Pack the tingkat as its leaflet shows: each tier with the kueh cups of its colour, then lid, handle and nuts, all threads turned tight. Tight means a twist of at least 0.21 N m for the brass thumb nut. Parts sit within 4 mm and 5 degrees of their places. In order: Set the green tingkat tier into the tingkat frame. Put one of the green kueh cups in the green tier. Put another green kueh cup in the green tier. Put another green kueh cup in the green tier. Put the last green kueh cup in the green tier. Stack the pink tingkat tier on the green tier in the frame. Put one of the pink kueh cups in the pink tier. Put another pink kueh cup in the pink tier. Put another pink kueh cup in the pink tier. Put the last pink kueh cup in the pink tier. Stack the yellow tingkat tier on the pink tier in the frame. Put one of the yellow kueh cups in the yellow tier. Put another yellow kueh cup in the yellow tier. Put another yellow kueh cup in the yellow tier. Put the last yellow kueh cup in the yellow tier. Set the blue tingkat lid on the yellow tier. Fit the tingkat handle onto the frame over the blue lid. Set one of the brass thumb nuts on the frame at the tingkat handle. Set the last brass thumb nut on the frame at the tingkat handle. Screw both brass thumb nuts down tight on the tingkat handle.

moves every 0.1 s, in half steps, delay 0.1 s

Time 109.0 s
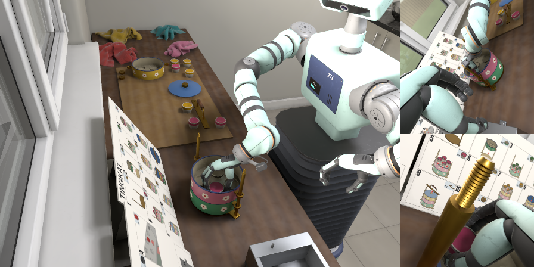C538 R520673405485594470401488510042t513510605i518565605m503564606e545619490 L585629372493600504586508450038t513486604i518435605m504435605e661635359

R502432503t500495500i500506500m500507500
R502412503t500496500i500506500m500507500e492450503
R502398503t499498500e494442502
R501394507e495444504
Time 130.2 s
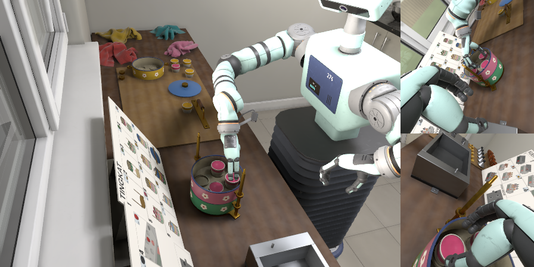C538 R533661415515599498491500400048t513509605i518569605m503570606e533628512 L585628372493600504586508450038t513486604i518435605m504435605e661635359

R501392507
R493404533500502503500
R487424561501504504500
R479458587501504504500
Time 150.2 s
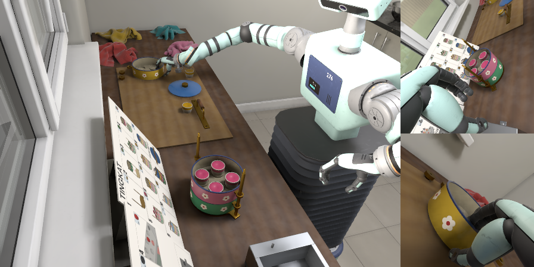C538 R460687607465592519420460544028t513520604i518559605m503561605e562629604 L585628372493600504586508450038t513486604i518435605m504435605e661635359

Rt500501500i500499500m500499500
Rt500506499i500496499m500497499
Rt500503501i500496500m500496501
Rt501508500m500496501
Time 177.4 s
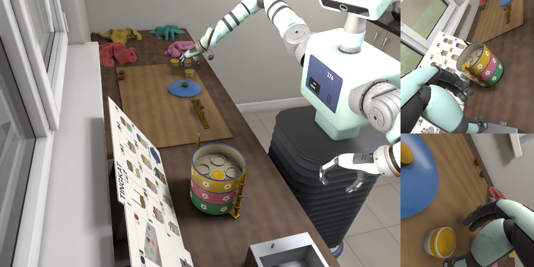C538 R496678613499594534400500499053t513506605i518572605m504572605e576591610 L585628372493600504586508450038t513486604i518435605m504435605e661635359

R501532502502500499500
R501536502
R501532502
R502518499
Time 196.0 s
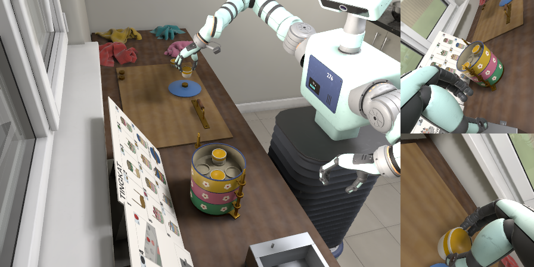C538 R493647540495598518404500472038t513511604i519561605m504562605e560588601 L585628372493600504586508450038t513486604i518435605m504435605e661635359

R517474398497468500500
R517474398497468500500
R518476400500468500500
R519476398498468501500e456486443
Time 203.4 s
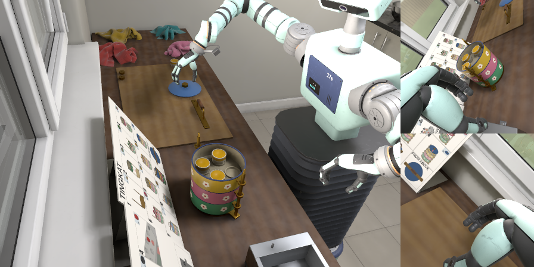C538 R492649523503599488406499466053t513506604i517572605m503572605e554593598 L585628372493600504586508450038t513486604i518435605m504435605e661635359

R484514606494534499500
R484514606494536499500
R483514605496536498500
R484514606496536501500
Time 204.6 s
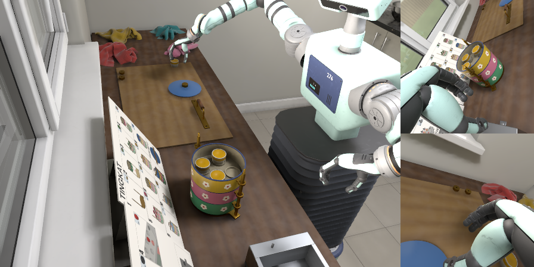C538 R482660593488597477411500545053t513506604i517572605m503572605e575590609 L585628372493600504586508450038t513486604i518435605m504435605e661635359

R486514602495536504500
R486514602497536502500
R486514605498536504500e474514493
R485516604497536505500
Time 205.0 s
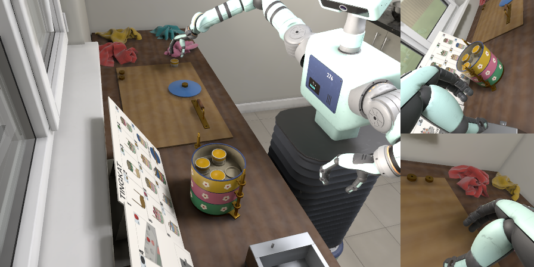C538 R478664616480596478426501567053t513506604i517572605m503572605e572593609 L585628372493600504586508450038t513486604i518435605m504435605e661635359

R485518598497534505500
R489536580498528504500
R492550557500520503500
R496548531501510502500
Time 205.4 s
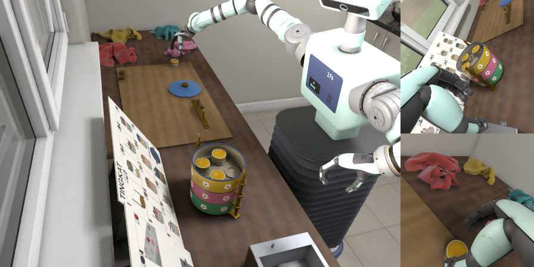C538 R475670638472594481445501583053t513506604i517572605m503572605e565598607 L585628372493600504586508450038t513486604i518435605m504435605e661635359

R499538508501504502500
R500520500
hold
hold
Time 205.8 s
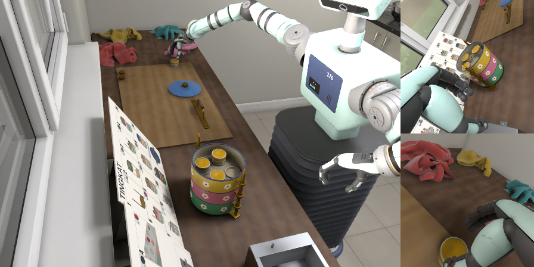C538 R474678642471594482449500586053t513506604i517572605m503572605e561604605 L585628372493600504586508450038t513486604i518435605m504435605e661635359

hold
hold
hold
R502496496
hold
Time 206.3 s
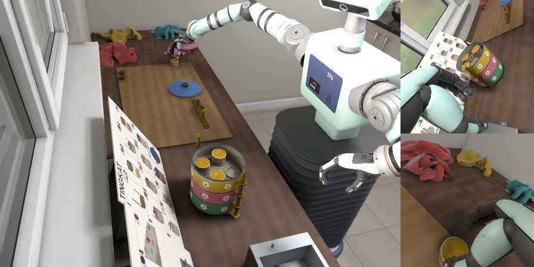C538 R474678642471594482449500586053t513506604i517572605m503572605e561604605 L585628372493600504586508450038t513486604i518435605m504435605e661635359

R503496498
hold
hold
R503514500
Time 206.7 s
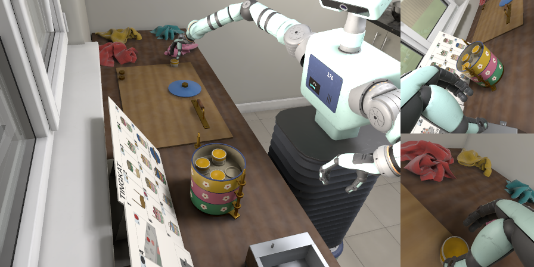C538 R474678641471594482449500586053t513506604i517572605m503572605e561604605 L585628372493600504586508450038t513486604i518435605m504435605e661635359

R503532500
R503536500
R503532500
R501516502
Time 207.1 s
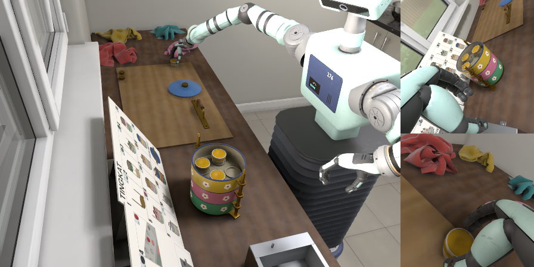C538 R475685641471594482449500586053t513506604i517572605m503572605e559607604 L585628372493600504586508450038t513486604i518435605m504435605e661635359

hold
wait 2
R502496499
Rt500503500i500497500m500497500
Rt500505500i500495500m500495500
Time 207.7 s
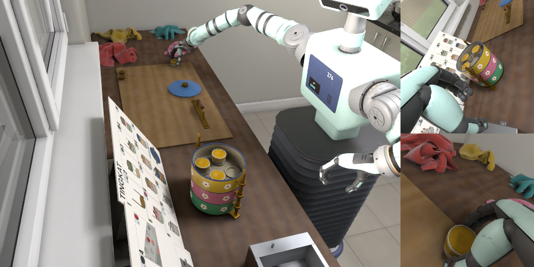C538 R474687642471594482449500586053t513506604i517572605m503572605e559609604 L585628372493600504586508450038t513486604i518435605m504435605e661635359

Rt500505500i500495500m500495500
Rt500505500i500495500m500495500
Rt500504500i500495500m500495500
Rt500504500i500495500m500495500
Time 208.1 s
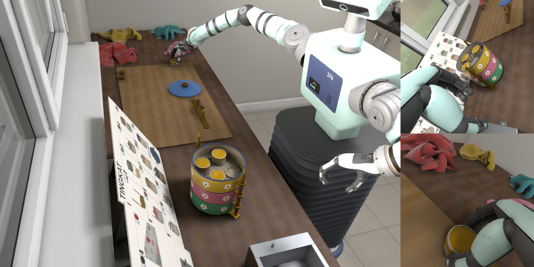C538 R474687641471594482449500586042t513511605i517566605m503566605e559609604 L585628372493600504586508450038t513486604i518435605m504435605e661635359

Rt500499500i500498500m500499500
Rt500504500
Rt500509499i500497500m500498499
Rt501513498i500495499m500497499
R503494500t501511499i500494499m500496499
R503478500t501511499i500492499m500494499
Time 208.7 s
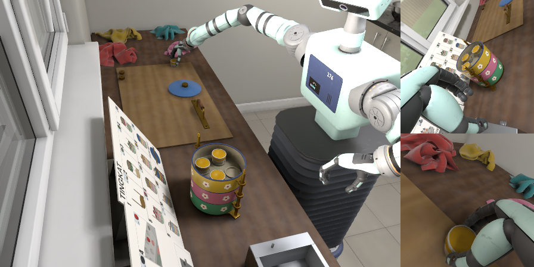C538 R474687641471594482449500586039t513513604i517564605m503565605e559609604 L585628372493600504586508450038t513486604i518435605m504435605e661635359

R503458498
R504434489502498499500
R504414479502494499500t500512498
R510418451500484500500
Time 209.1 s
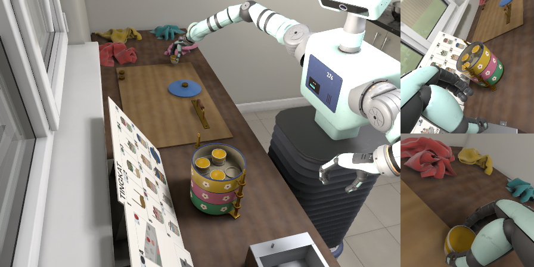C538 R475679641471594483449500586038t513513605i518563605m503564605e561604605 L585628372493600504586508450038t513486604i518435605m504435605e661635359

R512434422498476501500
R514454405500470500500
R517470395500466500500
R516476391497466500500
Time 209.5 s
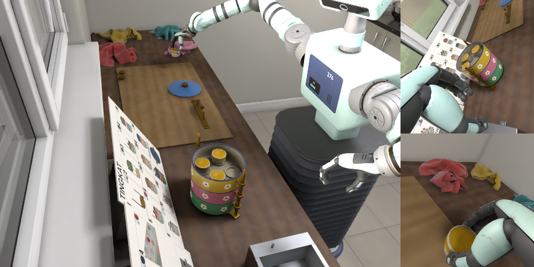C538 R477665626474594479436499576038t513513605i518563605m503564606e571594608 L585628372493600504586508450038t513486604i518435605m504435605e661635359

R516476391497466500500
R516476391499464498500
R516476391499466498500
R517478392499466498500
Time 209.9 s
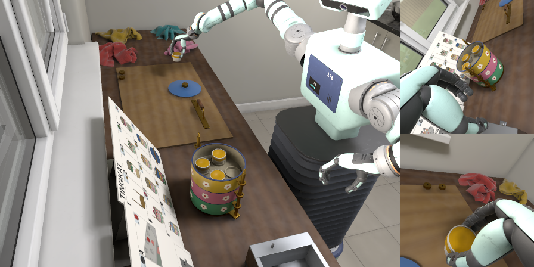C538 R480660602480594473418499558038t513513605i518563605m503564606e576590609 L585628372493600504586508450038t513486604i518435605m504435605e661635359

R519476391497466500500
R519476391497464500500
R519476391499464498500
R522478392499466498500
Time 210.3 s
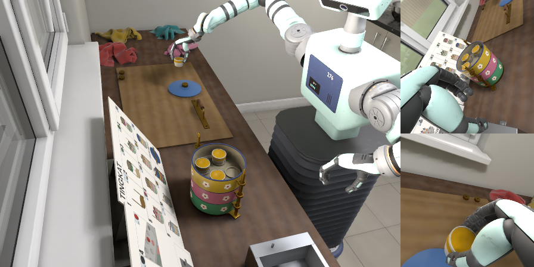C538 R483655578488594469406500535038t513513605i518563605m503564606e576589609 L585628372493600504586508450038t513486604i518435605m504435605e661635359

R524476392497466500500
R526476393497466500500
R527476395500466500500
R527476395500466500500e468498485
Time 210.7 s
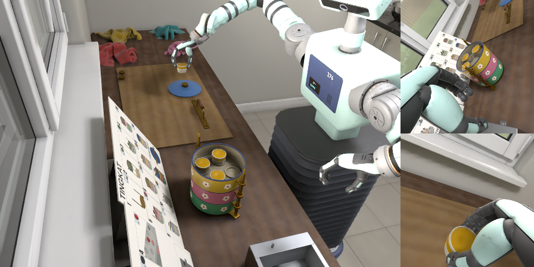C538 R488650554497594467401500510038t513513605i518563605m503564606e572590608 L585628372493600504586508450038t513486604i518435605m504435605e661635359

R528476397497466500500
R531474397497466500500
R534476397499466498500
R535476399499466498500
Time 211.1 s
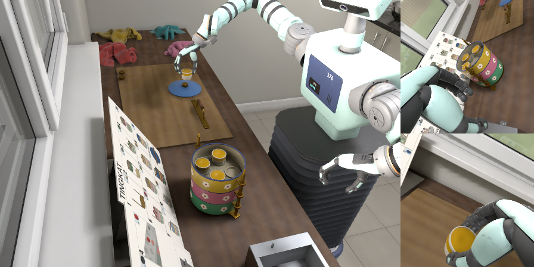C538 R494645531505594467401500484038t513513605i518563605m503564606e564590604 L585628372493600504586508450038t513486604i518435605m504435605e661635359

R535476399500466500500
R538476399498466501500
R539474401497466500500
R539474401499466498500e447494445
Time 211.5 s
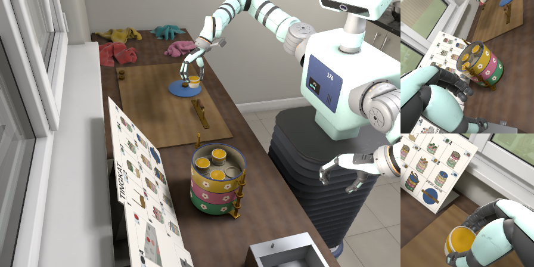C538 R502641508514594470409500459038t513513605i518563605m503564606e553591596 L585628372493600504586508450038t513486604i518435605m504435605e661635359

R540476402500468500500
R542476401498468501500
R542476401497466500500
R540476402499466498500
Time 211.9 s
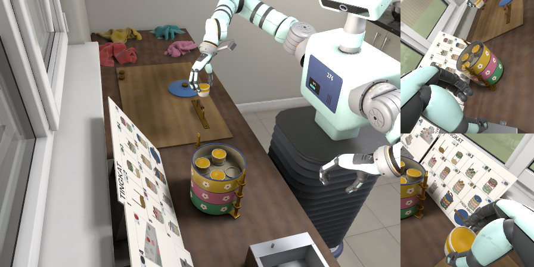C538 R510636486521594474422500437038t513513605i518563605m503564606e541590583 L585628372493600504586508450038t513486604i518435605m504435605e661635359

R539476401500468500500
R538478399498468501500
R538482399497466500500
R537486398497466500500
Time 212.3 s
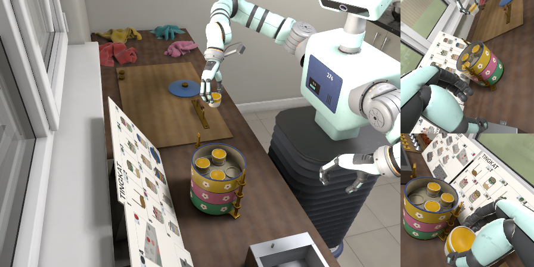C538 R519632463528594481441501420038t513513605i518563605m503564606e531590564 L585628372493600504586508450038t513486604i518435605m504435605e661635359

R534490397498466501500
R531492397498466501500e489516389
R529494398497468500500t502512499m501495499e498518384
R528498397497468500500
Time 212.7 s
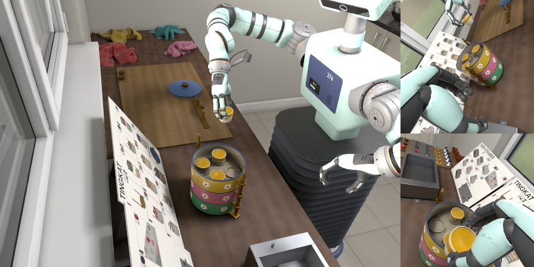C538 R526630440532594489464501407038t513513605i518563605m503564606e526593540 L585629372493600504586508450038t513486604i518435605m504435605e661635359

R528508399498468501500
R522538421498474501500
R515570448498484501500
R506584475497492500500
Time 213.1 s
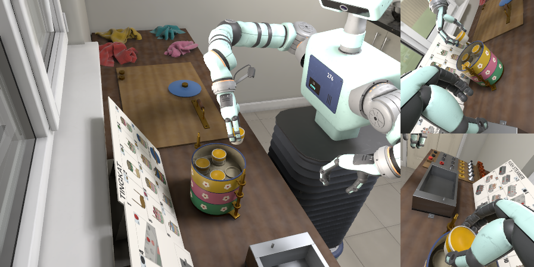C538 R532634418534594497488501401038t514513605i518563605m504564606e530600515 L585629372493600504586508450038t513486604i518435605m504435605e661635359

R500584497
R499566506t500512498
R501544504
R502520503
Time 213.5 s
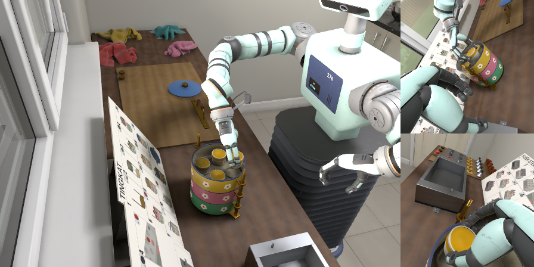C538 R533651415535594497491500400038t514513605i518563605m504564606e531611512 L585628372493600504586508450038t513486604i518435605m504435605e661635359

R500504503
hold
R501496504
R501496504500500503500
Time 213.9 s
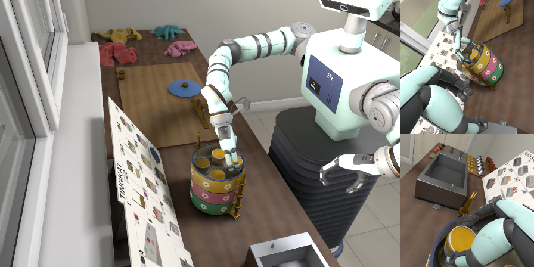C538 R533654415535594497491500400037t514513605i518563605m504564606e531613512 L585629372493600504586508450038t513486604i518435605m504435605e661635359

R502500503499500506500e500490500
R504504505499500508500
R504508505500500510500
R502512503500500510500
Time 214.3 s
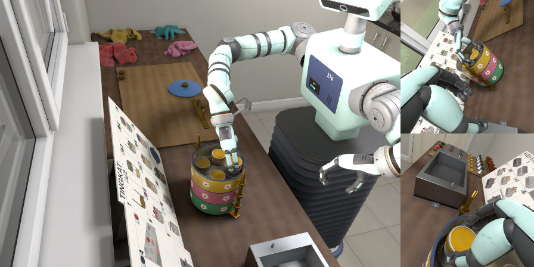C538 R533655415531595497491500400037t514513605i518563605m504564606e530612512 L585629372493600504586508450038t513486604i518435605m504435605e661635359

R501516504499500508500
R501516504
R502508503
hold
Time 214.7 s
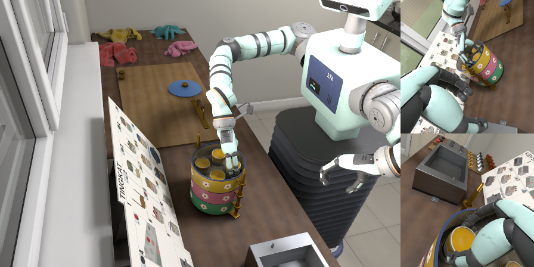C538 R533659415526597497491499400037t514513605i518563605m504564606e530613513 L585629372493600504586508450038t513486604i518435605m504435605e661635359

R501498502
hold
Rt499509499i499495499m500496499
Rt500503500i500498500m500499500
R501498504500502500500t500499500i500501500m500501500
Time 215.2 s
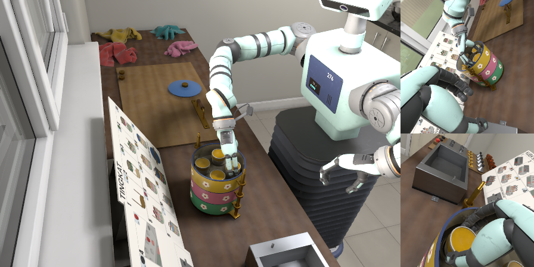C538 R533660415526597497491499400038t514513605i517563605m504564606e530613513 L585629372493600504586508450038t513486604i518435605m504435605e661635359

Rt500499500i500502500
R502494503500500500500t500498500i500502500m500502500
R502478503t500498500i500502500m500503500
R501458502t500495500i500506500m500506500
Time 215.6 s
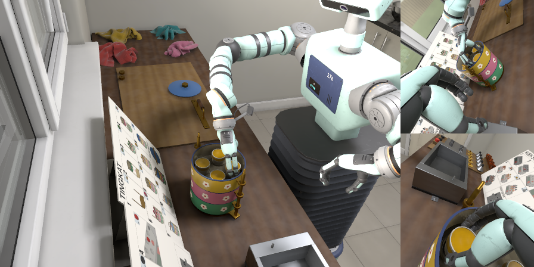C538 R533659415526597497491499400042t514511605i518565605m504566606e530613513 L585629372493600504586508450038t513486604i518435605m504435605e661635359

R501434504t500495500i500507500m500506500
R500414510t499496500
R494416535501508502500
R485430565501516504500
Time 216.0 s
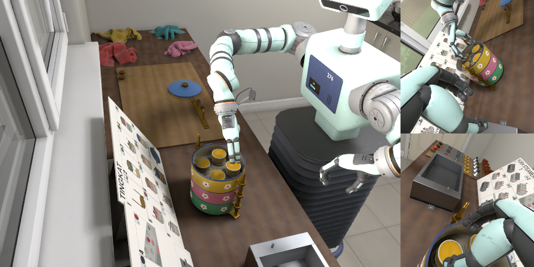C538 R532644417525597497490499401053t513506605i518571606m504572606e530606514 L585629372493600504586508450038t513486604i518435605m504435605e661635359

R479460590501522504500
R476488605502526503500e487462604
R472502611502526503500t500501500
R474506609502526503500
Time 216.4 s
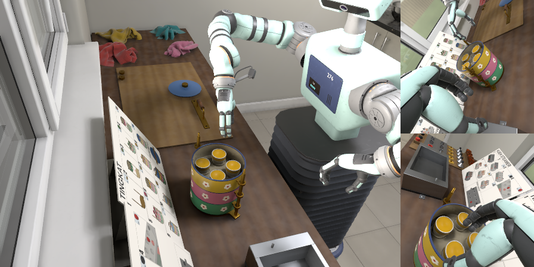C538 R527637436521598493472499404054t513506605i518572606m504572606e526595533 L585628372493600504586508450038t513486604i518435605m504435605e661635359

R473508608502528503500
R470512607502528503500
R468514609504526505500
R467518607505526503500
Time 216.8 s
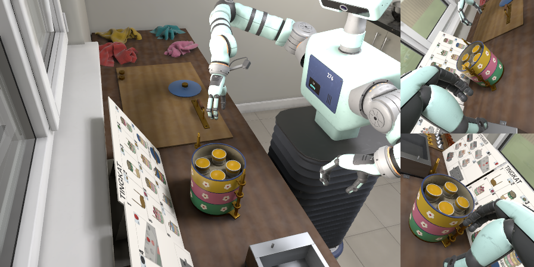C538 R521640460516598490453499412053t513506605i518572606m504572606e528591556 L585629372493600504586509450038t513486604i518435605m504435605e661635359

R466520606504526502500
R465522604504526502500
R466522603505528503500
R466524603505528503500
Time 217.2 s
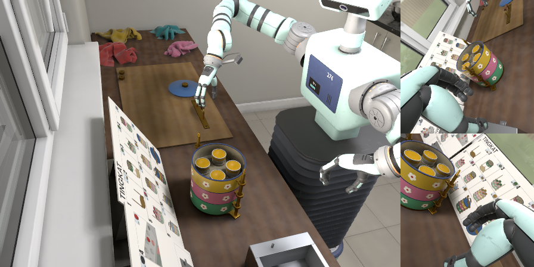C538 R513645482512599490436500423053t513506605i518572606m504572606e536592575 L585628372493600504586508450038t513486604i518435605m504435605e661635359

R467522604505526503500
R469522603505526503500
R471522602505526503500
R472522603505526503500
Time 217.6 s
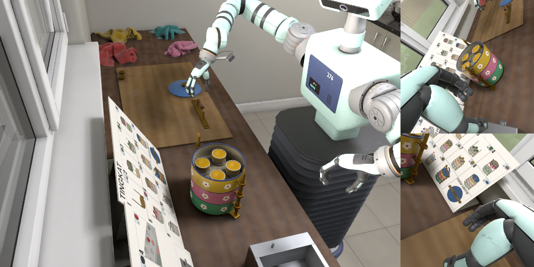C538 R505650505507599491421500438053t513506605i518572606m504572606e546593590 L585628372493600504586508450038t513486604i518435605m504435605e661635359

R475522604504526502500
R476522605504526502500
R477522604505526503500
R480522604507528502500
